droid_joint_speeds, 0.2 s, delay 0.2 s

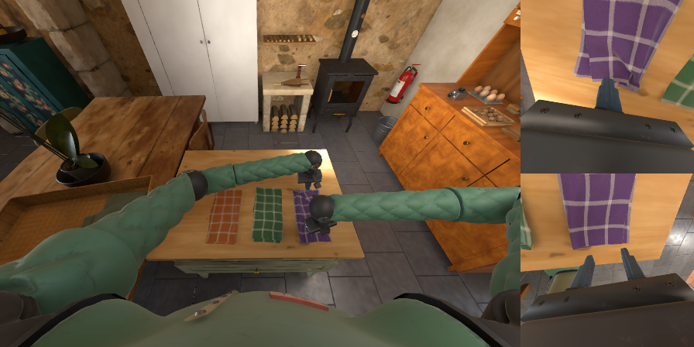R joints 59 57 -103 135 47 -88 70, 428 -251 878, 1 -20 -98, 26 -95 19, 48. L joints 54 5 -82 81 55 -82 -106, 680 -253 839, 1 -12 -99, 1 99 -12, 0. Torso joints 854. Base. Head 0 50. Camera 141 -6 1608, 64 0 -77, 0 -100 0

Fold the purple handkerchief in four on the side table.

[0.07, 0.32, 0.00, -0.03, 0.19, 0.46, -0.85, 0.49, 0.02, -0.12, -0.05, -0.16, -0.01, -0.08, 0.00, 1.00, 0.000, 0.000, 0.000, 0.00, 0.00, 0.00]
